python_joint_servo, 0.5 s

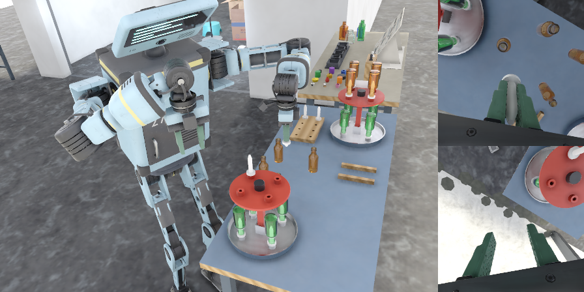R joints 111 26 -70 90 100 -114 83, 455 -125 454, 1 0 -100, 26 97 0, 46. L joints 105 64 -93 121 -88 90 -79, 381 293 270, 0 0 -100, -69 73 0, 13. Torso joints 503. Base. Camera 1230 -495 995, -72 43 -54, 56 82 -11
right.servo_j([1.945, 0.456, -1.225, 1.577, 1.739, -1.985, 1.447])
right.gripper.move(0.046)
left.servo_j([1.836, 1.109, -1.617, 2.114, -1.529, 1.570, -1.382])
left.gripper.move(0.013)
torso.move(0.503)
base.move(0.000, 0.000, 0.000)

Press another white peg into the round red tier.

left.servo_j([1.877, 0.736, -1.590, 1.799, -1.470, 1.606, -1.432])
left.gripper.move(0.000)
